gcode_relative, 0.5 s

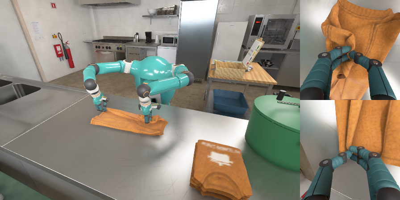R 525 -199 31, -36 0 -93, 93 5 -36, 0, tips 0 -3 143, 12 6 145, -12 6 145. L 564 146 39, -25 0 -97, 95 22 -24, 0, tips 0 6 143, 12 -7 145, -12 -8 145. Base. Camera 1237 402 576, -83 -30 -48, -34 94 -1

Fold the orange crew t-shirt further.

T1 G91 G1 X1.2 Y-0.3 Z-1.2 A0.1 B0.8 C-0.1 S0.0
T2 G91 G1 X2.4 Y-0.2 Z-3.1 A0.0 B0.5 C0.5 S0.0
